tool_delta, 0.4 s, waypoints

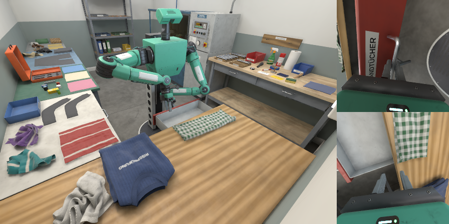R 18 617 909, 17 94 -29, 48 -34 -80, 41. L 90 839 1218, 45 64 -62, -37 77 52, 12. Base. Camera 1555, 2 58 82, 100 -3 0

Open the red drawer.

R500500499 L499511486499500500488
